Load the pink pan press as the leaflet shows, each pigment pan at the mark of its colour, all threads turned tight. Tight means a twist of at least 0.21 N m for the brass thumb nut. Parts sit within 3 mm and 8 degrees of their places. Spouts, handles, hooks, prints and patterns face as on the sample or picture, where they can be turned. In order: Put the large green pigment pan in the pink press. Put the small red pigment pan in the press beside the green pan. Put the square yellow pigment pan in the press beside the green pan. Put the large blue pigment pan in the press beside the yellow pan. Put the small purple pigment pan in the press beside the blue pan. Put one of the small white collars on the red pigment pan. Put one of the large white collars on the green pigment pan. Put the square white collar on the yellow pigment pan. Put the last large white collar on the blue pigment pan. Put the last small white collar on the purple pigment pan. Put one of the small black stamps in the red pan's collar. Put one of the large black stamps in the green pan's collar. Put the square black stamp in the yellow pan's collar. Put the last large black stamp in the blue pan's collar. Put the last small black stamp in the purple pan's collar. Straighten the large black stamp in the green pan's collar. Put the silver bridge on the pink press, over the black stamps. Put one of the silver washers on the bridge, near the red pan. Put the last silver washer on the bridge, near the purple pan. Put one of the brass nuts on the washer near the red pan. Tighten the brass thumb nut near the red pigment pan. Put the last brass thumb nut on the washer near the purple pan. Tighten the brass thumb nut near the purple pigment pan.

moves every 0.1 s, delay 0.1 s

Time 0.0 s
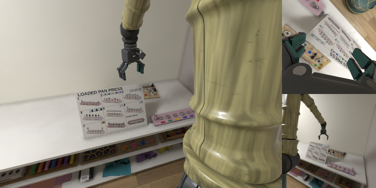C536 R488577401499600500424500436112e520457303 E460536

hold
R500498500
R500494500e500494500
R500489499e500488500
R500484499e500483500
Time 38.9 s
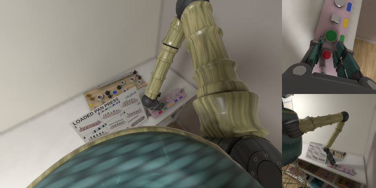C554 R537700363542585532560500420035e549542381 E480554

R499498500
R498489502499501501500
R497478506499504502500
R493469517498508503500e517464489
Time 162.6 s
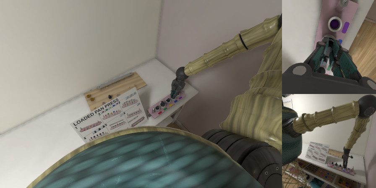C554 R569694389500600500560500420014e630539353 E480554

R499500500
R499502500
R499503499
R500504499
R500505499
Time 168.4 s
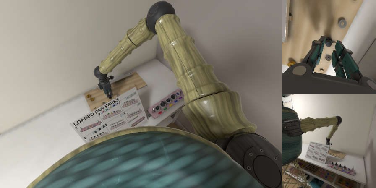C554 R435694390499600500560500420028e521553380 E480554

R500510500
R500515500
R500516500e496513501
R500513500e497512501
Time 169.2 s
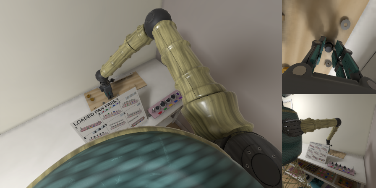C554 R435702390500600500560500420028e519559380 E480554

R500499499500500500480
hold
hold
R500500500
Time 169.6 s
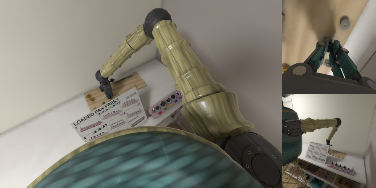C554 R435702390500600500560500420014e519558380 E480554

hold
hold
R504490500
R510481500e512484501
R525477501e526480503
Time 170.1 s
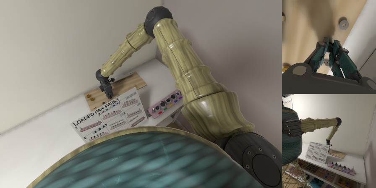C554 R437698390499600500560500420014e522555380 E480554

R541480501e535477503
R551485503e542479503
R554492502e542483502
R555496502500500499500e542486501
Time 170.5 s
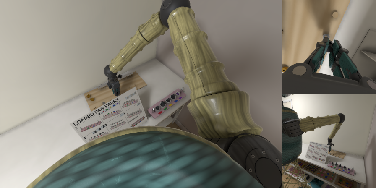C554 R457692391499600500560501420014e539545382 E480554

R554496502e544489500
R555496502
R556497502
R555497502e545491495
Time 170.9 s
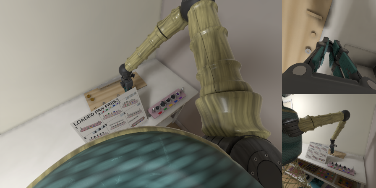C554 R482690392499600501560501420014e558540381 E480554

R554497502e547492493
R554497503e546493491
R555497503e547493489
R554496502e545495488
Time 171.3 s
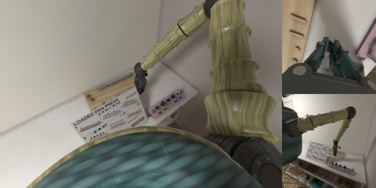C554 R506689394499600500560501420014e579537377 E480554

R555496502e545496486
R554497502e547495483
R555497502e546497481
R555496502e546497479
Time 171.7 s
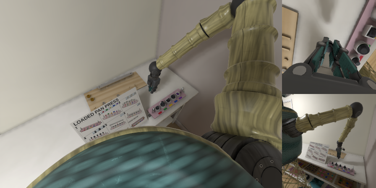C554 R530687395499600500560501420014e601535369 E480554

R554496502e546498477
R554497502e544501476
R555497502e544502473
R555498502e542503472
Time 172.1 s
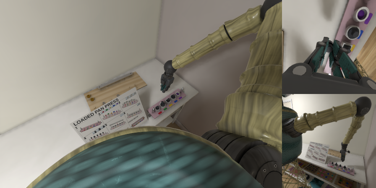C554 R555686396499600500560501420014e622535358 E480554

R553500502e538506473
R551506503e533508476
R545513502e527512481
R530517501e514513492
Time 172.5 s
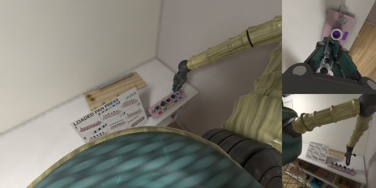C554 R577689397499600500560501420014e637539347 E480554

R514517501e503510501
R504511500
hold
hold
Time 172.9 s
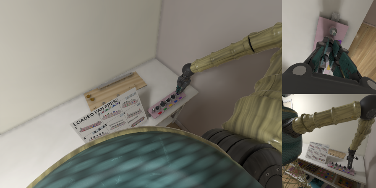C554 R581694397500600500560500420014e638542347 E480554

hold
hold
hold
R499500501
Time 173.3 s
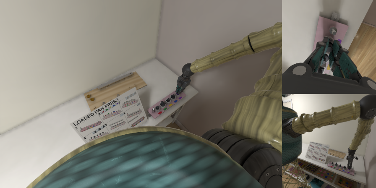C554 R581694397500600500560500420014e638542347 E480554

R498499501
R498499500
hold
hold
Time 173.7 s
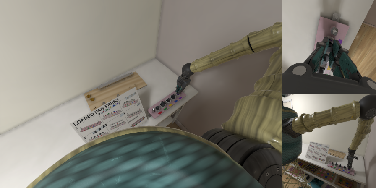C554 R581694398500600500560500420014e638542348 E480554

hold
R499501499
R499502499
R499504500
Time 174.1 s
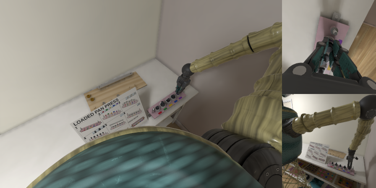C554 R581694397500600500560500420014e637542348 E480554

R500505500
R500505499
R499505499
R499504500
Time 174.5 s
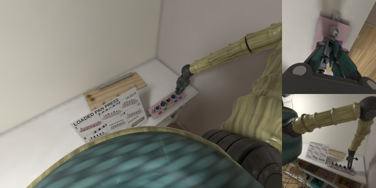C554 R580697397500600500560500420014e636544350 E480554

R499504500
hold
R500501499
hold
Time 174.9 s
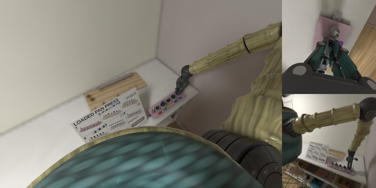C554 R581698398500600501560500420014e636544350 E480554

hold
R500500500
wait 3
R499500499500500500510
R499501499
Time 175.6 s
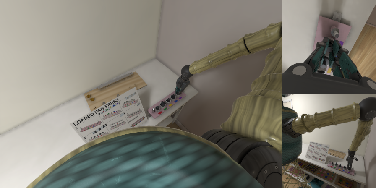C554 R581698398500600500560500420014e636544350 E480554

hold
R500500500
R498496500
R495487501
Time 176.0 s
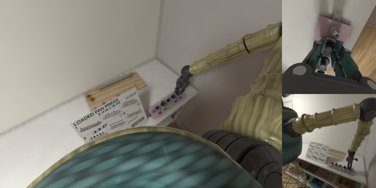C554 R580698397500600500560500420024e635544350 E480554

R486480504
R471477508e486488508
R458479511e474488517
R452486513499501499500e467492523
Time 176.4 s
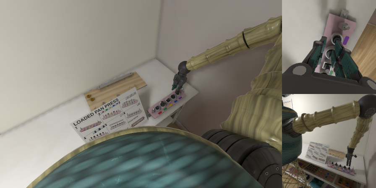C554 R569689401500600500560500420024e629538354 E480554

R448491515
R448494515500501500500
R447494515501501501516
R448494515e461500521
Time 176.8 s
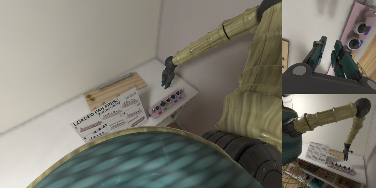C554 R546686407500600500559500419025e611536365 E480554

R448494515500501500500e463503519
R449495515
R448495515500501501500
R448495515
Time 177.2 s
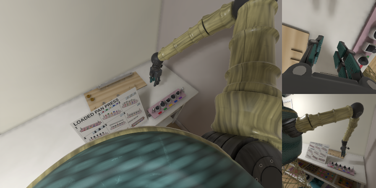C554 R523684414500600500558499419040e593537373 E480554

R448494515e462504513
R448494515501501500500e462507512
R448495515
R447495515
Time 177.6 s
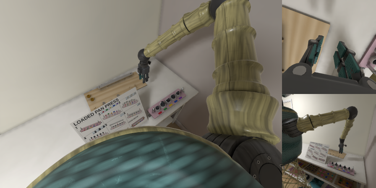C554 R500682421501600500557500418040e574539379 E480554

R448495515500501501500
R449494515e463511507
R448494515501501500500e462512506
R448495515501501500500
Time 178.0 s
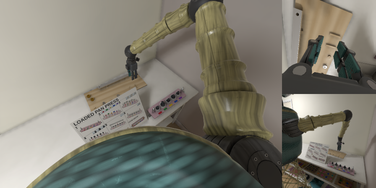C554 R477679427500600500556499417040e557544382 E480554

R448496515
R448495515501501500500
R448496515e459517500
R451501515
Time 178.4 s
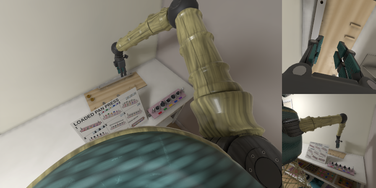C554 R454678434501600500555499417040e538550383 E480554

R457507512500501501500
R472511508
R486511505
R496506502
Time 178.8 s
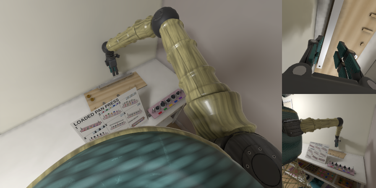C554 R441682438500600499554499416040e526559382 E480554

hold
hold
hold
hold
hold
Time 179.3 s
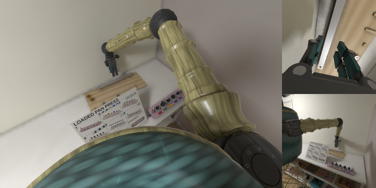C554 R440682438500600500554500416040e526559382 E480554

R501499499
hold
hold
R500500500
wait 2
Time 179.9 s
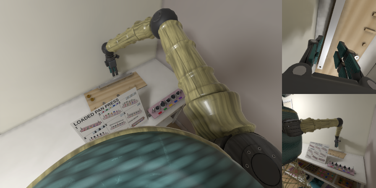C554 R441682438500600500554500416040e526559382 E480554

R505494497500498500500
R511488492499496501500
R523487485498491503500
R535491477497486504500e549486504
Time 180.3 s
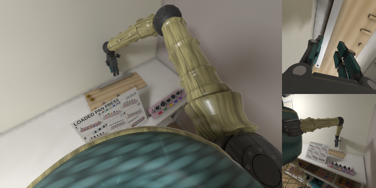C554 R446678434498600499560500420040e534554383 E480554

R542497473496483504500
R544501472495482504488
R543502472494482504500
R542503471494482504500e553503498
